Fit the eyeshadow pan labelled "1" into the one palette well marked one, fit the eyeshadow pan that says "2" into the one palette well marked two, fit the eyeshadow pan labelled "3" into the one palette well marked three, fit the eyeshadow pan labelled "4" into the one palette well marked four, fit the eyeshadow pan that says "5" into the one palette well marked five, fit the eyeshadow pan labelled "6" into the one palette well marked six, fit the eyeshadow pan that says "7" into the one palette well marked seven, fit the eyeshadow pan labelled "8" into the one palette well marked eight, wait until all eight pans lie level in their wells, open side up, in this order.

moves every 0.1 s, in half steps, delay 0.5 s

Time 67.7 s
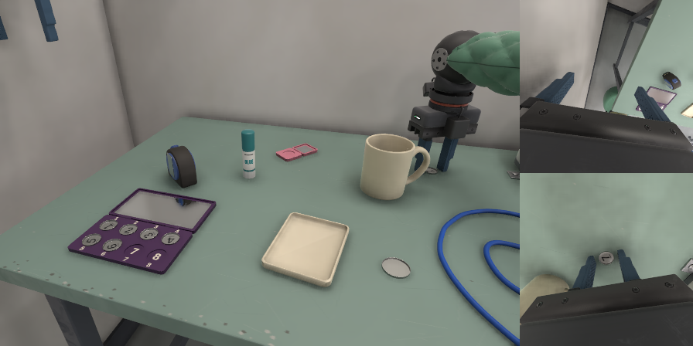C528 R587580396500600500598500519040e606507271 L390518419500600500597500475110e457400331

hold
R498494498
R498488498
R496478498
R493462495
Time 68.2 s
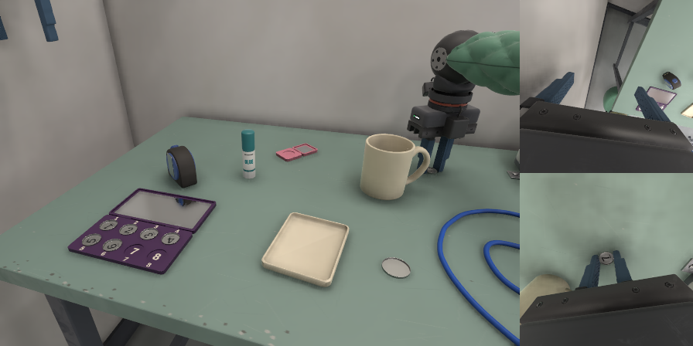C528 R586580396500600500598500519025e606507271 L390518419500600500597500475110e457400331

R485446492
R479430490500498500500
R471420487e505474509
R462410482
R450414478498498500500
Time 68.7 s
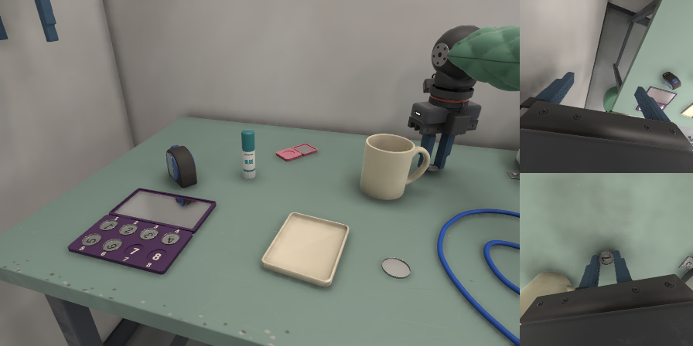C528 R586576396500600500598500519025e607506271 L390518419500600500597500475110e457400331

R439428473
R429446468500498500500
R419462465500496500500
R412480462500496502500
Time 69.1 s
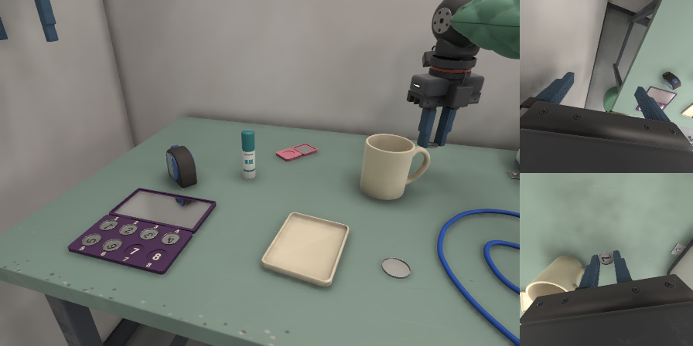C528 R580560393500600501598500520025e610500269 L390518419500600500597500475110e457400331

R404498459498496502500e486514515
R401508454498496500500
R401512454500496500500
R399516454
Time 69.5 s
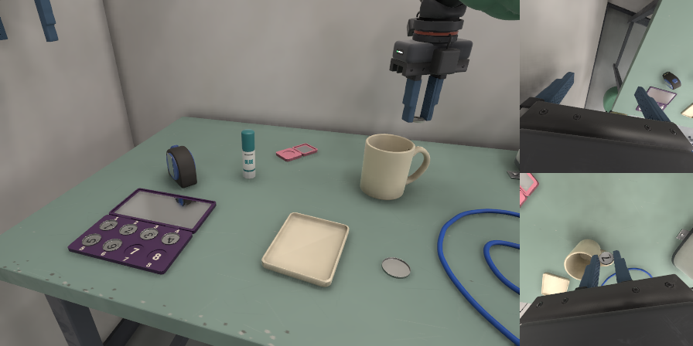C528 R566548387501600501598499522025e611498268 L390518419500600500597500475110e457400331

R400518456500496502500
R400518456
R400520456500496500500
R398522456500496500500e469528529
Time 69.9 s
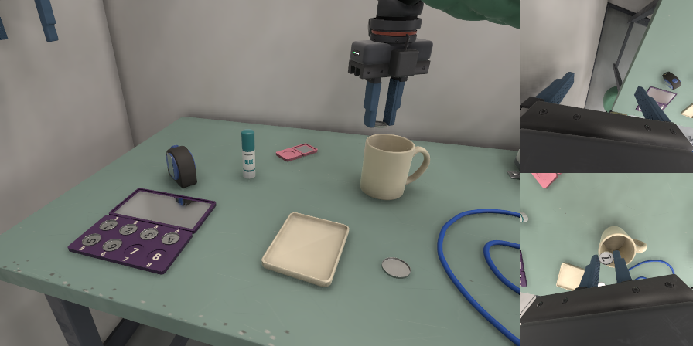C528 R546549378500600500597500525025e610501269 L390518419500600500597500475110e457400331

R401522454498496500500
R403522455500496500500
R400522456500496500500
R400522456500496500500
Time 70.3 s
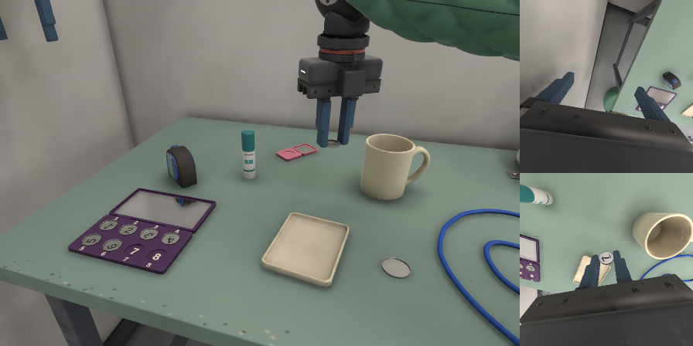C528 R525554369500600500596500527025e605508272 L390518419500600500597500475110e457400331

R404520457500496500500
R399524454
R401524454500496500500
R402522457e446532532
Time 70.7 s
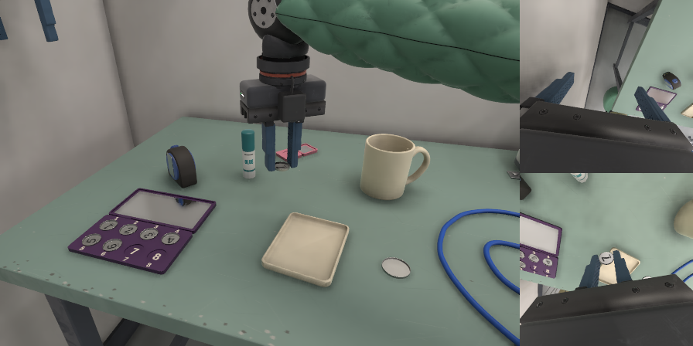C528 R504560359500600500595500530025e598514277 L390518419500600500597500475110e457400331

R404522457500496500500
R408522459500496502500
R418526462500496502500
R433524470
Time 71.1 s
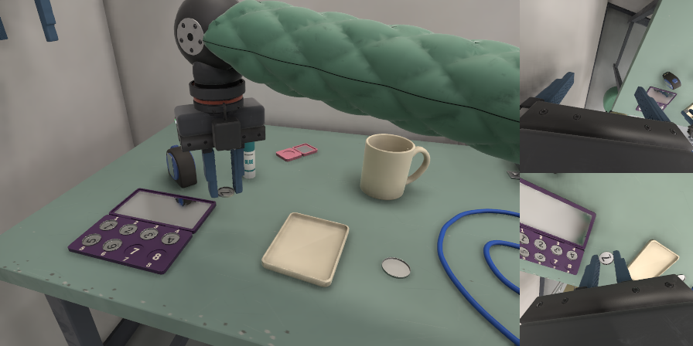C528 R483565350500600500595500532025e588522283 L390518419500600500597500475110e457400331

R450522476500498500500
R464520484
R479516490
R491510495
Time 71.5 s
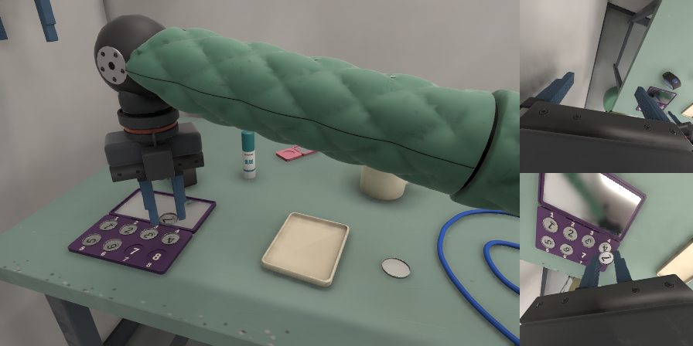C528 R464570342500600500594500535025e577529289 L390518419500600500597500475110e458400331

R496506498
hold
hold
R500498498
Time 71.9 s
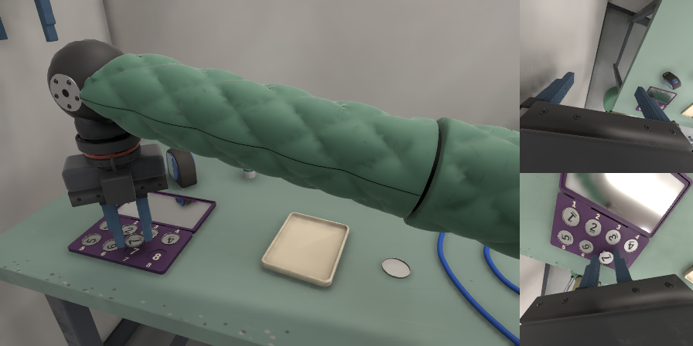C528 R456575338500600500593500536025e571534290 L390518419500600500597500475110e458400331

hold
hold
hold
hold
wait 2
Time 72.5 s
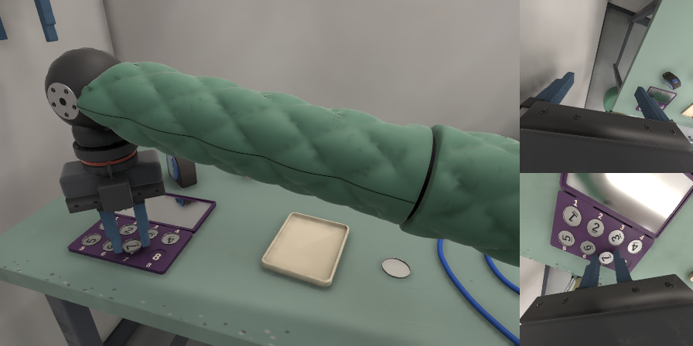C528 R456576338499600500593501536025e571534290 L390518419500600500597500475110e458400331

R500502498
R500506498
R498508498
hold
R498500498
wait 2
R498498500
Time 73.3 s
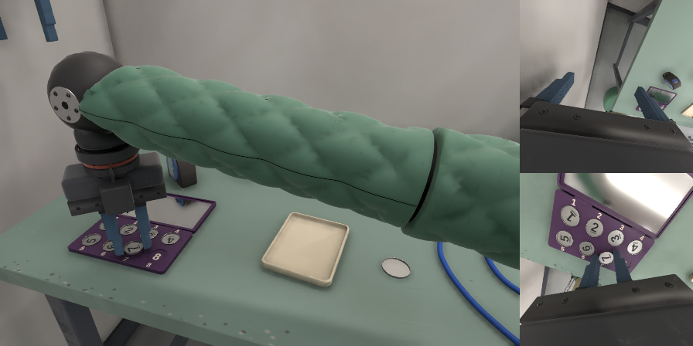C528 R456578338499600500593501536025e571535289 L390518419500600500597500475110e458400331

hold
hold
R498498498500500498515
R498498498500500498506
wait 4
